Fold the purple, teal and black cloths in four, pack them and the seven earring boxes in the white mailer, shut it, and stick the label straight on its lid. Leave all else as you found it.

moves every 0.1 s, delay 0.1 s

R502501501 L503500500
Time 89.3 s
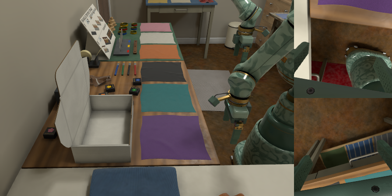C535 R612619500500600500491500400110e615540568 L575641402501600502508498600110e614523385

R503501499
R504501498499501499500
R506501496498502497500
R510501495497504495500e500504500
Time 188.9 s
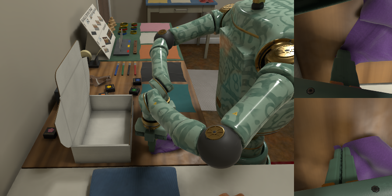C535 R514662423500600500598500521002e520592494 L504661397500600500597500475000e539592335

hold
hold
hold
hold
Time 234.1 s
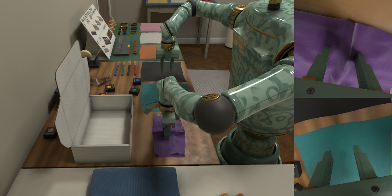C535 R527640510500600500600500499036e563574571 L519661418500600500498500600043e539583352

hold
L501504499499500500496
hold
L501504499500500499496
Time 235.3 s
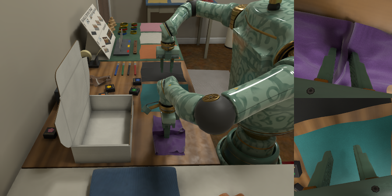C535 R526640510500600500600500499036e563574571 L519661418499600501498499600024e539583352

hold
L501504499500500500496
hold
L501504498500500500495
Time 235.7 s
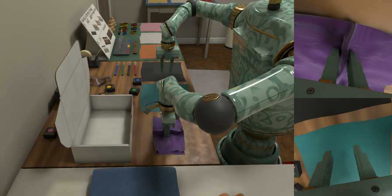C535 R526640510500600500600500499036e563574571 L519661418500600501498499600016e539583352

hold
L501504499499500499497
hold
L501504499500500500497
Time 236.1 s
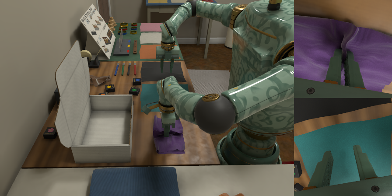C535 R527640510500600500600500499036e563574571 L519661418500600500498500600007e539583352

hold
hold
hold
hold
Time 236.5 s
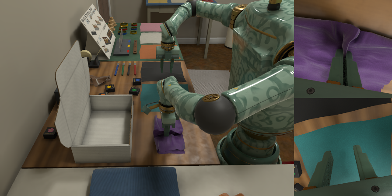C535 R526640510500600500600500499036e563574571 L519661418500600501498499600003e539583352

hold
hold
hold
hold
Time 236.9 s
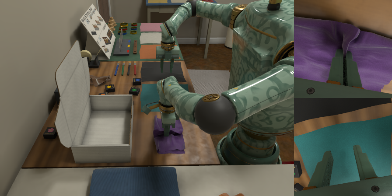C535 R526640510500600500600500499036e563574571 L519661418500600501498499600003e539583352

hold
hold
hold
hold
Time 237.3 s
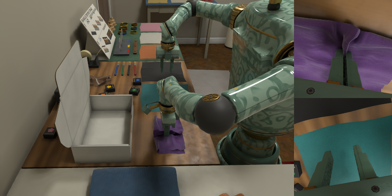C535 R526640510500600500600500499036e563574571 L519661418500600501498499600003e539583352

hold
hold
hold
hold
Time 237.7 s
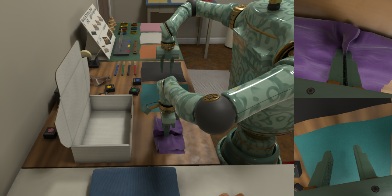C535 R526640510500600500600500499036e563574571 L519661418500600501498499600003e539583352

hold
hold
hold
hold
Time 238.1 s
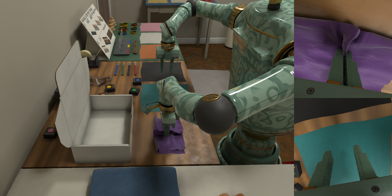C535 R526640510500600500600500499036e563574571 L519661418500600501498499600003e539583352

hold
hold
hold
hold
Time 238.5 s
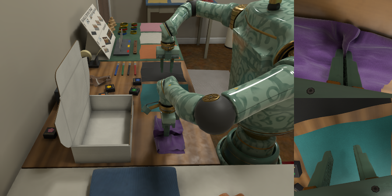C535 R526640510500600500600500499036e563574571 L519661418500600501498499600003e539583352

hold
hold
hold
hold
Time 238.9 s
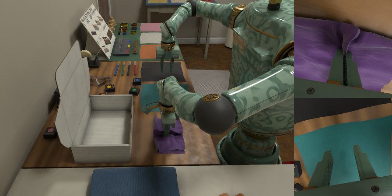C535 R526640510500600500600500499036e563574571 L519661418500600501498499600003e539583352

hold
hold
hold
hold
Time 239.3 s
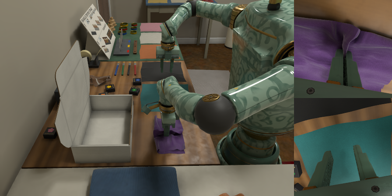C535 R526640510500600500600500499036e563574571 L519661418500600501498499600003e539583352

hold
hold
hold
hold
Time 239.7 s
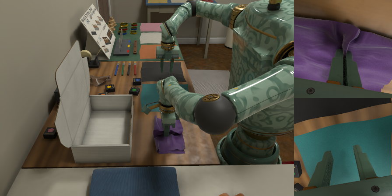C535 R526640510500600500600500499036e563574571 L519661418500600501498499600003e539583352

hold
hold
hold
hold
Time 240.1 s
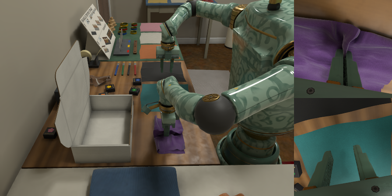C535 R526640510500600500600500499036e563574571 L519661418500600501498499600003e539583352

hold
hold
hold
hold
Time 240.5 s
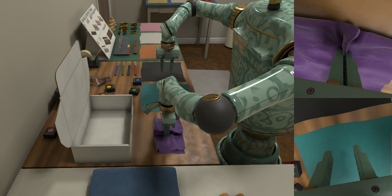C535 R526640510500600500600500499036e563574571 L519661418500600501498499600003e539583352

hold
hold
hold
hold
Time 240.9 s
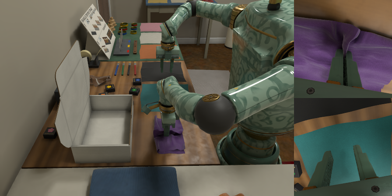C535 R526640510500600500600500499036e563574571 L519661418500600501498499600003e539583352

hold
hold
hold
hold
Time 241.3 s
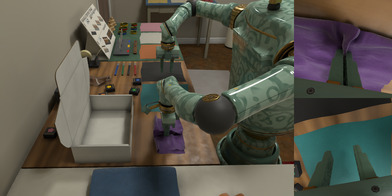C535 R526640510500600500600500499036e563574571 L519661418500600501498499600003e539583352

hold
hold
hold
L500499499
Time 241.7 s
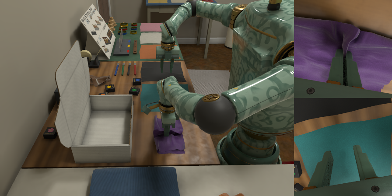C535 R526640510500600500600500499036e563574571 L519661418500600501498499600003e539583352

L501493499
L500488500
L500486500
L501487500
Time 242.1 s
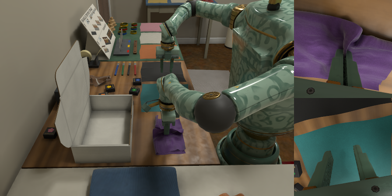C535 R526640510500600500600500499036e563574571 L519658418500600500498500600003e539581352

L501487500
L500487500
L500488500
L501493500
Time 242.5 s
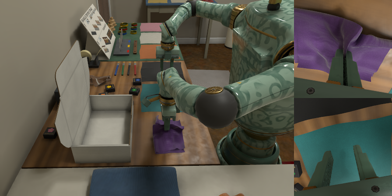C535 R526640510500600500600500499036e563574571 L519652418500600500498500600003e539578351

hold
hold
hold
L500494500
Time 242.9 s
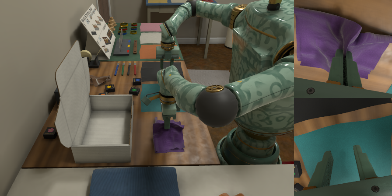C535 R526640510500600500600500499036e563574571 L520651418500600500498500600003e539576351

L500488500
L500486500
L500487500
L500486500
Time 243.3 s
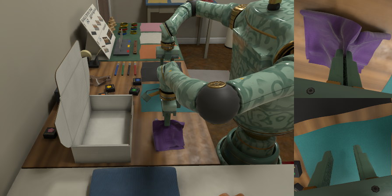C535 R526640510500600500600500499036e563574571 L520647418500600500498500600003e539574351

L501487500
L500492500
hold
L501500500
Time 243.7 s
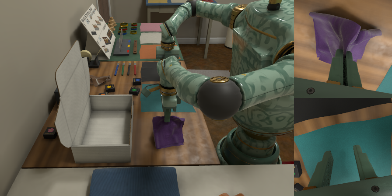C535 R526640510500600500600500499036e563574571 L519642418500600500498500600003e539571350

hold
hold
L500493500
L500487500
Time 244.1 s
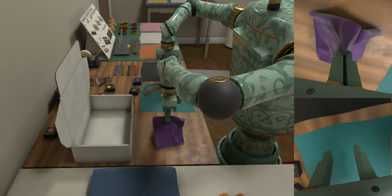C535 R526640510500600500600500499036e563574571 L520642418500600500498500600003e539571350

L500484500
L501484500
L500485500
L500486500
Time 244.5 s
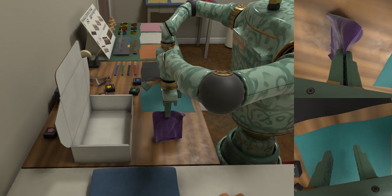C535 R526640510500600500600500499036e563574571 L519635418500600500498500600003e540566350

L500491500
hold
hold
L501500500
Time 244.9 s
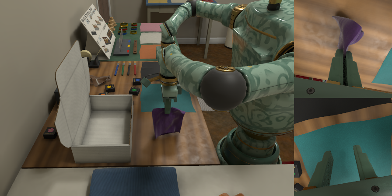C535 R526640510500600500600500499036e563574571 L519632418500600500498500600003e540564350

hold
hold
hold
hold
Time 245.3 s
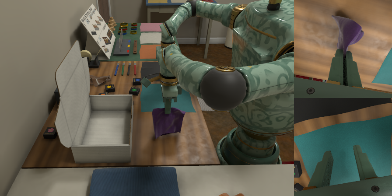C535 R526640510500600500600500499036e563574571 L519632418500600500498500600003e540564350

hold
hold
hold
hold
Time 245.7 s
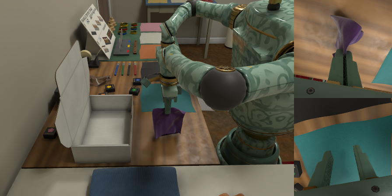C535 R526640510500600500600500499036e563574571 L519632418500600500498500600003e540564350

hold
L500499504500501500500
L500498508
L501498509500501500500
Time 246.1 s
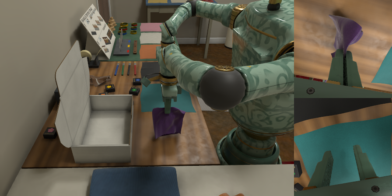C535 R526640510500600500600500499036e563574571 L519632419500600500499500600003e540564350

L501499508500502500500
L501502502501501500500
L500505495503500500500
L500506492504500500500
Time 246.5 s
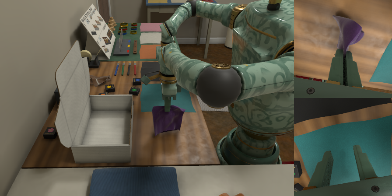C535 R526640510500600499600500499036e563574571 L519633421500600501501499600003e538564352

L501506491504500500500
L501508490505500500500
L501511489506500500500
L501512487506500500500
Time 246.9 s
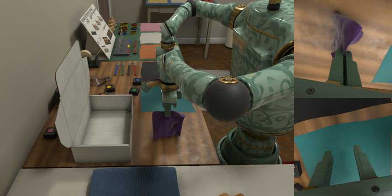C535 R526640510500600499600500499036e563574571 L519636417500600508500492600003e542568346

L500512487506500500500
L500513487507500500500
L501515486507500500500
L501516485508500501500
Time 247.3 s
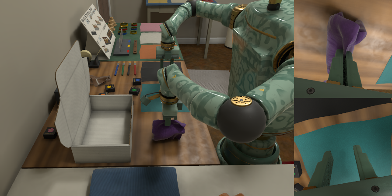C535 R526640510500600499600500499036e563574571 L519642411501598518501482598003e548575337

L501515485508500500500
L501515485507500500500
L500515485507500500500
L501516485508500500500
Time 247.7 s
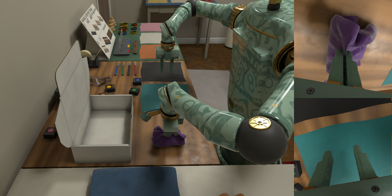C535 R526640510500600499600500499036e563574571 L519649404500596529501471596003e556581329

L501515485508500500500
L501512486506500500500
L500509487505500500500
L500507487504500500500
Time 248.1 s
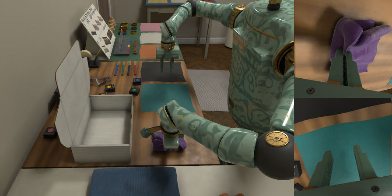C535 R526640510500600500600500499036e563574571 L519655398501592539501461592003e563585324

L500506488504499500500
L501504493
hold
hold
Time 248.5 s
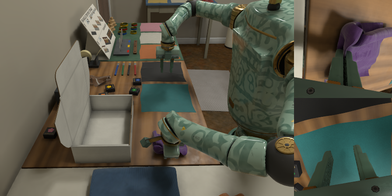C535 R526640509500600500600500499036e563574571 L519657394501590543500457590003e568587321

hold
L501500499506500500500
L501500498511500500500
L500500497513500500500
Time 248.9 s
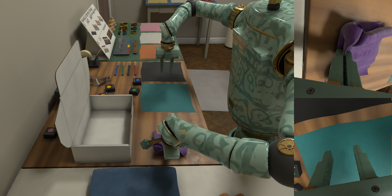C535 R526640510500600500600500499036e563574571 L519658394501587549500451587003e569587321

L500499498512500501507
L500499499508500501500
L500499499503500500511
L500498500
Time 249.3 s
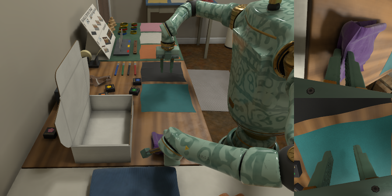C535 R526640510500600500600500499036e563574571 L519658393500579561501439579020e573589319

L501498500499500500500
L501497497494500500500
L500496493489500500500
L500496491488500500500
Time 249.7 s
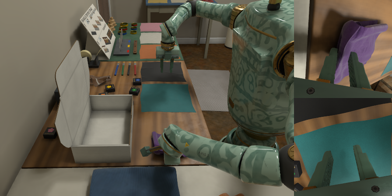C535 R526640510500600500600500499036e563574571 L519656392500583556500444583020e573588318

L500496491487500500503
L500493494486500500500
L501491497486501500500
L501490498485501500500
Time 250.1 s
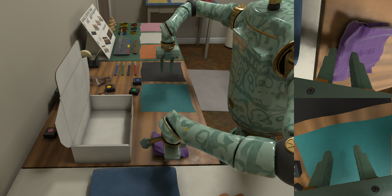C535 R526640510500600500600500499036e563574571 L519654389500592538501462592023e570585319

L500490498485500500503
L500489498485500500500
L500489498485500500500
L500488498485500500500
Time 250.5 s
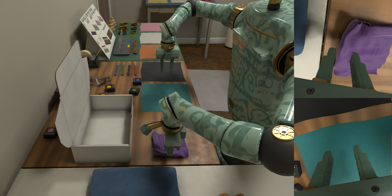C535 R526640510500600500600500499036e563574571 L519650388500598519501481598026e564581323

L501488499486500499504
L504489505491500500500
L507489512
L509489515
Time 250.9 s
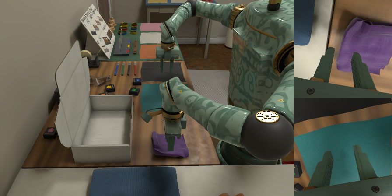C535 R526640510500600500600500499036e563574571 L520645389500600500501500600030e557576328

L509490516500500499504
L508490516
L508490515
L509489515
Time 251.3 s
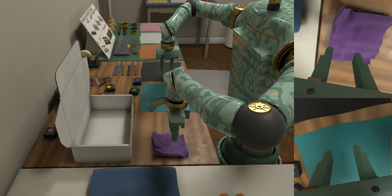C535 R526640510500600500600500499036e563574571 L524641396500600499501501600034e553574331

L509490515
L505494509
hold
hold
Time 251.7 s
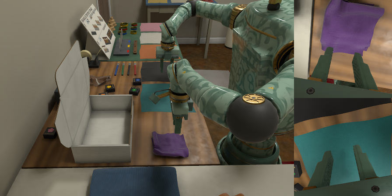C535 R526640510500600500600500499036e563574571 L527637401500600499501501600034e551571334

hold
L500500510501508500500
L500501520501516500500
L500502523500519500500
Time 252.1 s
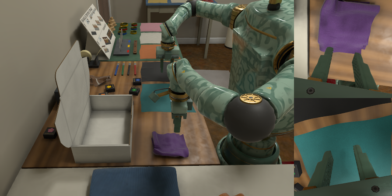C535 R526640509500600500600500499036e563574571 L526637403501600500509500600034e550571335

L500501523500519501500
L500501523500518501500
L500501523500518500500
L500502523500519500500
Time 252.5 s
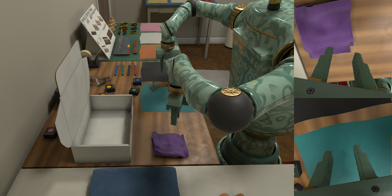C535 R526640510500600500600500499036e563574571 L526638414500600500537500593034e543573343

L500502523501519500500
L500501523501518500500
L500501522500518500500
L500501523500518500500
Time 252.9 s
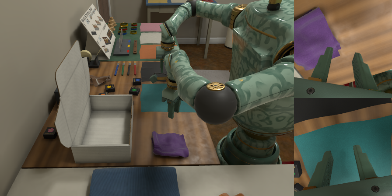C535 R526640510500600500600500499036e563574571 L526639424500600500562500579034e538575352

L501501523500518500500
L500502523500519500500
L500502522501518500500
L500501523501518501500
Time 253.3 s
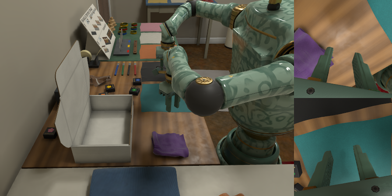C535 R526640510500600500600500499036e563574571 L526640433501600499579500561034e535577362

L500501523500518501500
L500501523500518500500
L500501522501519500500
L500501522501519500500
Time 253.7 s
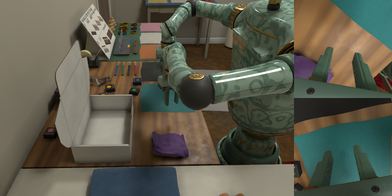C535 R526640510500600500600500499036e563574571 L526641444500600500594500533034e532580372

L501502523500518500500
L500502523500518500500
L500501522501517501500
L500500513501510501500
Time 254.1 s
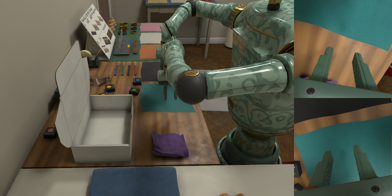C535 R526640510500600500600500499036e563574571 L526642454501600500600499505034e531583381

L501500504500503500500
hold
hold
R500509502 L500507500
